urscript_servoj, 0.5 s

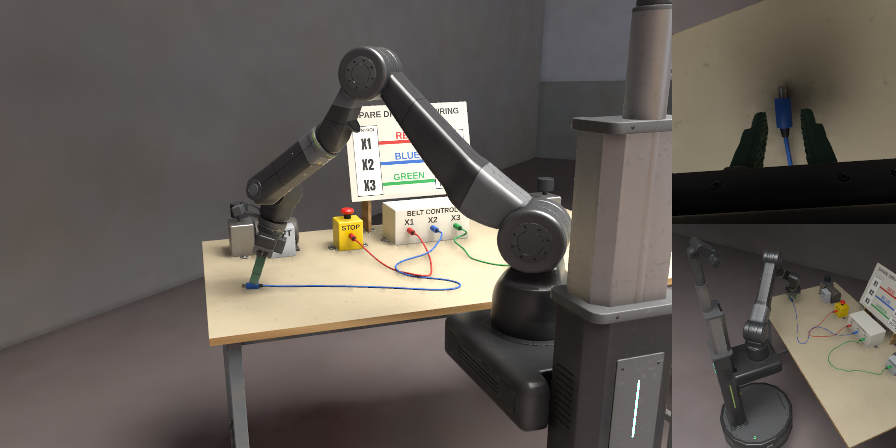R joints -49 54 70 14 38 -37, 512 466 34, 9 33 -94, 97 -25 0, 30. Torso joints 453. Base. Camera -822 598 509, 94 -24 -26, -25 -97 -3
servoj([-0.8470, 0.9472, 1.2298, 0.2449, 0.6640, -0.6378])
rq_move(184)
set_torso([0.453])
set_base([0.000, 0.000, 0.0000])

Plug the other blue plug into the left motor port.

servoj([-0.8476, 0.9864, 1.2178, 0.2652, 0.6347, -0.6561])
